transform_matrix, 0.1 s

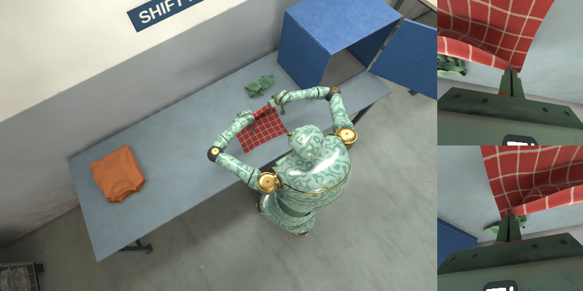R 579 -128 130, 48 2 -88, -2 100 1, 2. L 581 127 134, 48 0 -88, -1 100 -1, 2. Base. Camera -107 479 1547, 39 -9 -92, -47 -87 -11
right matrix: -0.879 -0.018 0.477 0.579 -0.012 1.000 0.015 -0.128 -0.477 0.008 -0.879 0.130; gripper: 0.002
left matrix: -0.877 -0.011 0.481 0.581 -0.014 1.000 -0.002 0.127 -0.481 -0.008 -0.877 0.134; gripper: 0.002
base: 0.000 0.000 0.000

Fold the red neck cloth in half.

right matrix: -0.879 -0.017 0.476 0.579 -0.012 1.000 0.015 -0.128 -0.476 0.008 -0.879 0.130; gripper: 0.000
left matrix: -0.877 -0.011 0.481 0.581 -0.014 1.000 -0.002 0.127 -0.481 -0.009 -0.877 0.134; gripper: 0.000
